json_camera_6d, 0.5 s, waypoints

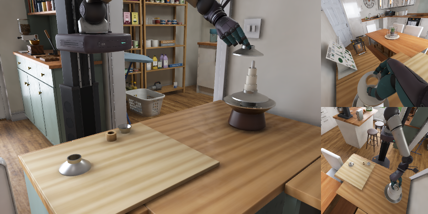R 311 -222 933, 66 74 14, -14 30 -94, 24, tips 15 19 125, 14 72 125, 6 45 63, -10 43 56, -22 42 51. Camera 393, 0 -95 -31
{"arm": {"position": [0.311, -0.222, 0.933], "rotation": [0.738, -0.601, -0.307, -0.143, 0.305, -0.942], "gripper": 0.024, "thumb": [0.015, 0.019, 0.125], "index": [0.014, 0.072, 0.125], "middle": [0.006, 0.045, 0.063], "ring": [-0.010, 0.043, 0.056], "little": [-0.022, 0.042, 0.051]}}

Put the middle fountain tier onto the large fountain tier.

{"arm": {"position": [0.345, -0.207, 0.964], "rotation": [0.743, -0.616, -0.262, -0.080, 0.308, -0.948], "gripper": 0.009, "thumb": [0.016, 0.041, 0.120], "index": [0.018, 0.049, 0.119], "middle": [0.006, 0.045, 0.063], "ring": [-0.010, 0.043, 0.056], "little": [-0.022, 0.042, 0.050]}}
